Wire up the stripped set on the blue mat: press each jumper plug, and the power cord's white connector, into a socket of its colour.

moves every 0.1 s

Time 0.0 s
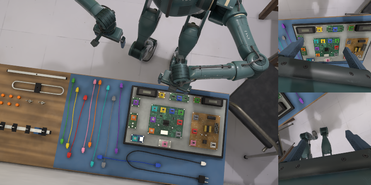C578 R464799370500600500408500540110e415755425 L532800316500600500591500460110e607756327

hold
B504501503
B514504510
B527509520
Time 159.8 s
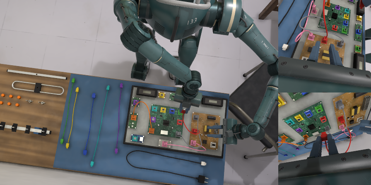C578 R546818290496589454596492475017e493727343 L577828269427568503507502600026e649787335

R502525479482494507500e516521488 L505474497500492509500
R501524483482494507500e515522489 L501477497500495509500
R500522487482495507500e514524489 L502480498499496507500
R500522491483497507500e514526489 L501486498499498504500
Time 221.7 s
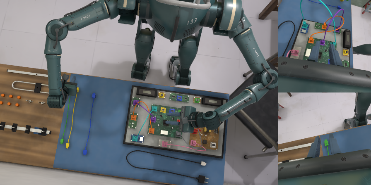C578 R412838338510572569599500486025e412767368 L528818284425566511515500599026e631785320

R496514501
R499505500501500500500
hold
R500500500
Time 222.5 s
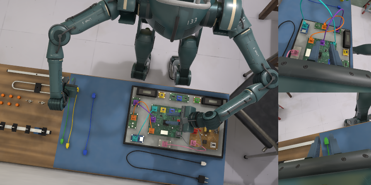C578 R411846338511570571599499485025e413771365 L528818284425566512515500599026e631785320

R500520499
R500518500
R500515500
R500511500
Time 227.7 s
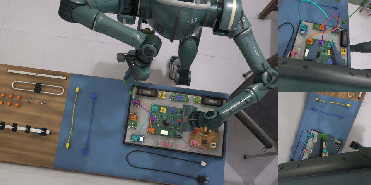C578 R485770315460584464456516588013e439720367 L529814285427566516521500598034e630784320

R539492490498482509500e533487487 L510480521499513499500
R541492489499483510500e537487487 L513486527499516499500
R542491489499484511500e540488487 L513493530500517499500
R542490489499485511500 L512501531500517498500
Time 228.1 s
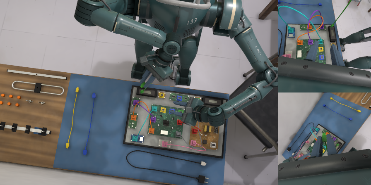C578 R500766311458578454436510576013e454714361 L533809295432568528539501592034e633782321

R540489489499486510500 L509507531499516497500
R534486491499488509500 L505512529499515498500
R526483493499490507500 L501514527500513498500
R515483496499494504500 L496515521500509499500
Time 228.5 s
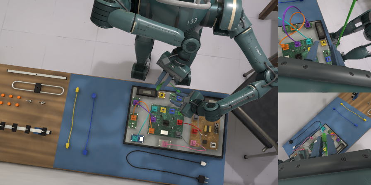C578 R515760307457572445422501563013e467712358 L535813308442570542559500581034e633784321

R506486498499497502500 L492515515500506499500
R501492499 L494510508500503500500
R500497500
hold
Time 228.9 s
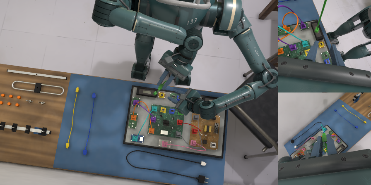C578 R516757306457571444421501562013e469711359 L533817311444570544562501578034e631786321

hold
R500500500
hold
hold
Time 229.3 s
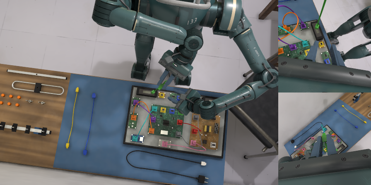C578 R516757306457571444421501562013e469711359 L533817311444570544562501578034e631786321

hold
hold
hold
hold
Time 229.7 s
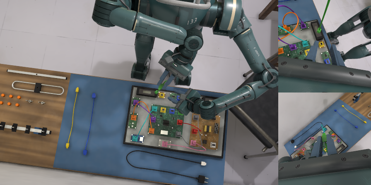C578 R516757306457571444421501562013e469711359 L533817311444570544562500578034e631786321

hold
hold
hold
hold
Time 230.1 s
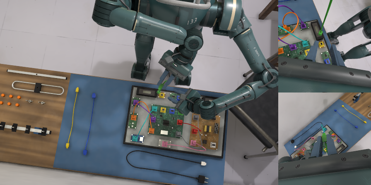C578 R516757306457571444421501562013e469711359 L533817311444570544562500578034e631786321

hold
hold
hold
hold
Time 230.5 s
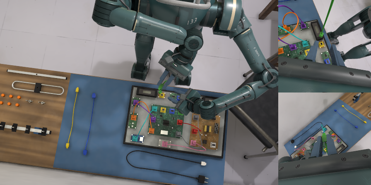C578 R516757306457571444421501562013e469711359 L533817311444570544562500578034e631786321

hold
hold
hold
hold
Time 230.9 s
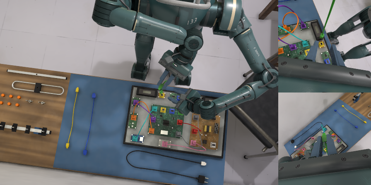C578 R516757306457571444421501562013e469711359 L533817311444570544562500578034e631786321

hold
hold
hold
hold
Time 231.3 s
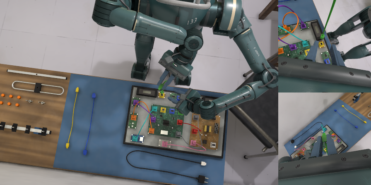C578 R516757306457571444421501562013e469711359 L533817311444570544562500578034e631786321

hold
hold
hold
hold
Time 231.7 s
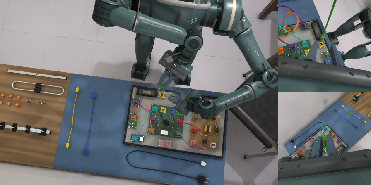C578 R516757306457571444421501562013e469711359 L533817311444570544562500578034e631786321

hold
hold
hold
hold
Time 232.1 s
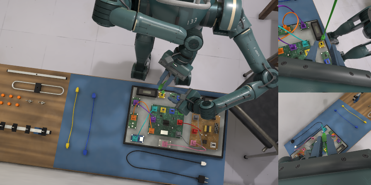C578 R516757306457571444421501562013e469711359 L533817311444570544562500578034e631786321

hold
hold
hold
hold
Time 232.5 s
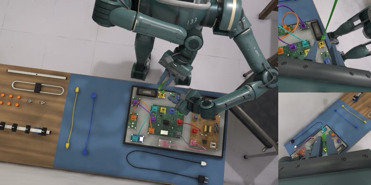C578 R516757306457571444421501562013e469711359 L533817311444570544562500578034e631786321

L497503499500505501500
L494506499500511503500
L489512502499514504500e482506492
L486516506499514504500
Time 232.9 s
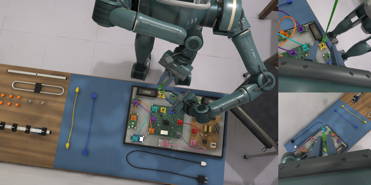C578 R516757306457571444421501562013e469711359 L530820312448568551573504568034e627787319

L485519510499510503500
L487518511
L490515511500501500500
L492511509
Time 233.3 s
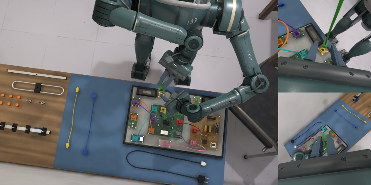C578 R516757306457571444421501562013e469711359 L525827316451568555577505563034e622791317

L495506505
L498502502
hold
hold
L501500499500500500466
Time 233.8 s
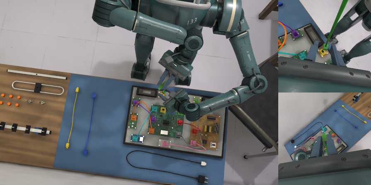C578 R516757306457571444421501562013e469711359 L524828317451568555577505563034e621792317

hold
hold
hold
hold
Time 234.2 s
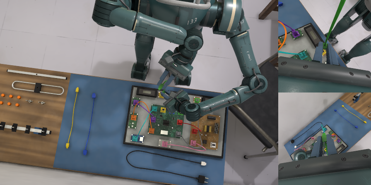C578 R516757306457571444421501562013e469711359 L525828317451568555577505563011e621792317

hold
hold
R504506500498503498500 L508497499500498500500
R508513500497506496500 L516495499499495500500
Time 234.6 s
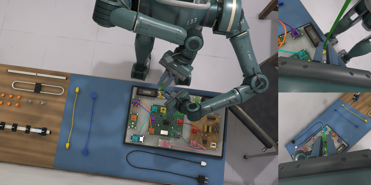C578 R517758306457571444423504564013e470711359 L527827316450568554576505565011e622792318

R511519500495509492500 L524494499499492500500
R512520500494511489500 L528495499500490499500
R512520501494512487500e507502496 L530496498501488499500
R511519501495512486500e506502496 L531496498502486500500
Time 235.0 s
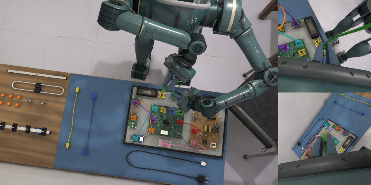C578 R521765306458572445434518573013e473713356 L537826316444569546567505574011e635790324

R510518500495512485500 L531496497502485500500
R510518500496513485500 L530497496501485500500
R511517501496514486500 L528498495501486500500
R511517501495514486500 L528500494501486500500
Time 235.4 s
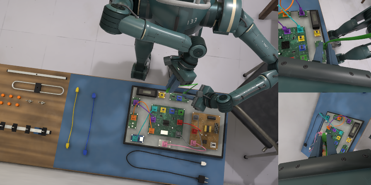C578 R526774307464577448457536583013e475714354 L551824314434567533547503588011e649788335

R511517501494514486500 L528503494501485499500
R510517502494513487500 L528507494501485499500
R512517502495514487500 L527511495501486499500
R512518501495514487500 L526515496501487499500
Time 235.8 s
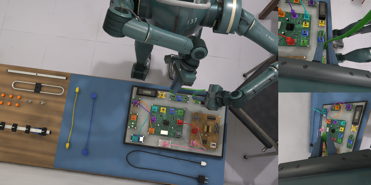C578 R531781307469580448483549586013e478716352 L562827311429568519528502596011e659785347

R512518501496513488500 L523517497501488499500
R511518501496511489500 L520519497501490500500
R510516501497510492500 L512519498501493500500
R509515501497508494500 L506518499501496500500
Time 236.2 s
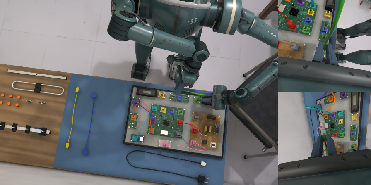C578 R535787308472581449502554584013e481718349 L569834311427568512516500599011e663784355

R505509500 L502511499500498500500
hold
R500500500 L500500500
hold
L500501500
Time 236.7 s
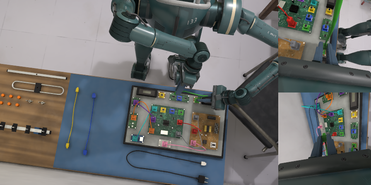C578 R536790308472581449506555583013e483719349 L569837310427568510514500599011e663785355

L500505499
L500509499
L500510499
L500509499
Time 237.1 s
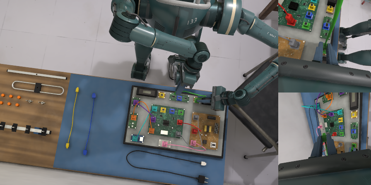C578 R536790308472581449506555583013e483719349 L569840310427568510514500599011e663786355

L500508500
L500507500
L500506500
L500505500
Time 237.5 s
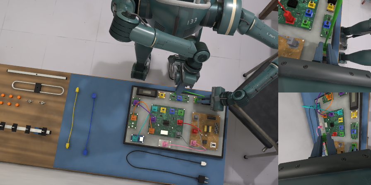C578 R536790308472581448506555583013e483719349 L569843310427567510514500599011e663787354

L500507500
L501508500
L501510500e499498497
L501512500e499501498
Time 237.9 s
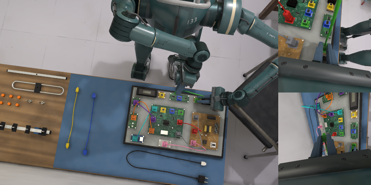C578 R536790308472581448506555583013e483719349 L569844310426567511514500599011e663787354

Re501498503 L501513500e499503498
L500515500
hold
hold
hold
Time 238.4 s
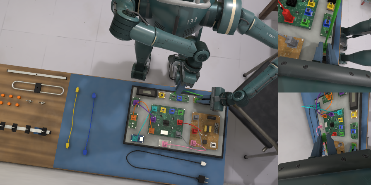C578 R536789308472581448506555583013e483718350 L569844310426566511515500599011e662787354

L500506500500500499500
L500501500500500500500
L500499500
hold
hold
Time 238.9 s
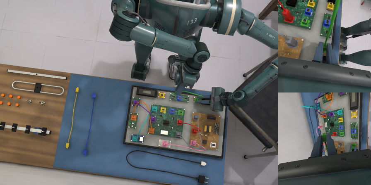C578 R536790308472581449506555583013e483718350 L569844310426567511515500599011e663787354

hold
L500499500500500500515
hold
hold
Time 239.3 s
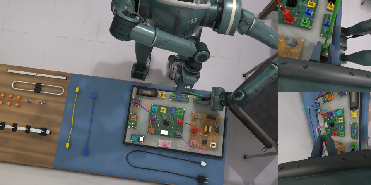C578 R536789308472581448506555583013e483718350 L569844310426567511515500599024e663787354

hold
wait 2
L501499500
L507493499
R501501500500501499500 L515484498
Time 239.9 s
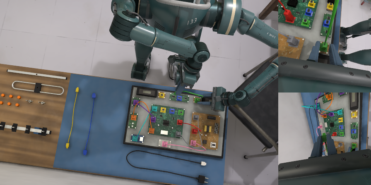C578 R536790308472581449506555583013e483718350 L571842310426567511515500599026e663786355

R504507497499502498500 L522475497
R507514493497504496500 L528470495500500499500
R508518491494508493500 L534469494499500496500
R509518491493511490500 L537470493499500493500
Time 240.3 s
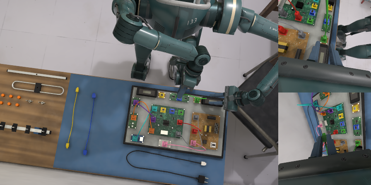C578 R539795305474580446517559579013e486720348 L584830308429569510514501599026e667780362

R508518491492513488500 L536472494500500498500
R508519491492513487500 L534475495501500505500
R507518492492513487500 L529479497501500506500
R507517493492513487500 L523482498
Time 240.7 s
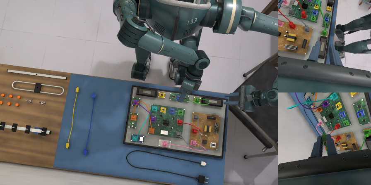C578 R542803302477578442542561567013e490723346 L597820306426567510514501599026e669776368

R506516493493513487500 L512490499
R505516493493513486500 L505497499
R505516494493513486500
R505516495493513486500 L500500500500500501500
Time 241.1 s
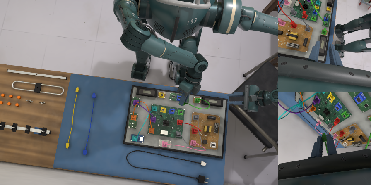C578 R544810299481577439565557550013e493726344 L599818306426567510514501599026e669775369

R505516496494513486500
R505516496494513486500e503513491
R505516496494513485500e499518487
R505516495494513485500e499518488
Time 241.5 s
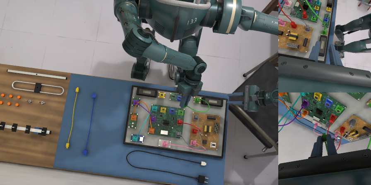C578 R546815298484575436582546534013e494732340 L599818306426566510514501599026e669775369

R504517496495513485500e499518489
R504517496495513486500e496523486
R503518496495513485500e496524486
R503519496495513485500
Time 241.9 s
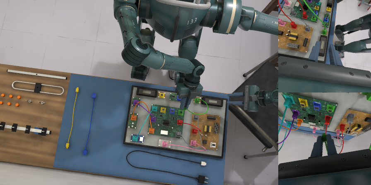C578 R548823296488573433594529515013e493741335 L599818306426566510514501599026e669775369

R503520498495512485500e499521491
R502521498496512486500e495529488
R501521499497512487500e494529489
R501520499498511488500
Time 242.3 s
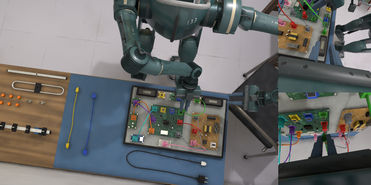C578 R549832295490572431600508494013e492751330 L599818306426566510514501599026e669775369

R501520500499509491500
R500518500499506494500e499520495
R500511500499503497500e498516496
Re497507498
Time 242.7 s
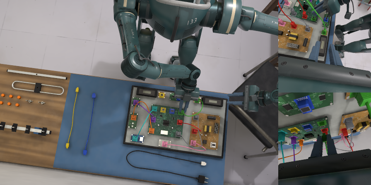C578 R549838295490571431599500486013e491759328 L599818306426566510514501599026e669775369

hold
hold
R500505501
R500510501500501500500e500512498
R500511501e498517497
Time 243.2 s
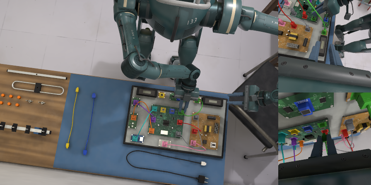C578 R549840295490571431599500486013e491761328 L599818306426566510514501599026e669775369

R499509500e496516497
R499508500e499508499
R500507500e502504500
R501505500e502503500
